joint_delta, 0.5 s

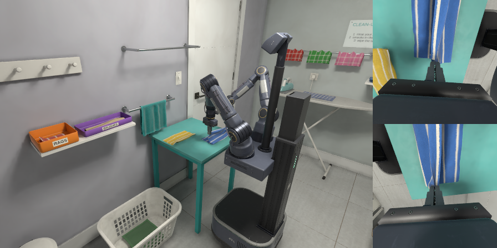R joints 19 30 29 122 -50 47 -40, 377 -187 79, 0 0 -100, 100 -5 0, 2. L joints -15 42 15 109 -40 47 -33, 399 38 81, 1 0 -100, -100 5 -1, 2. Torso joints 441. Base. Camera -467 1231 796, 62 -67 -40, -73 -68 1

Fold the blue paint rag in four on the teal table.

R507432522568536493501501 L484449516553519507522501 B500500500
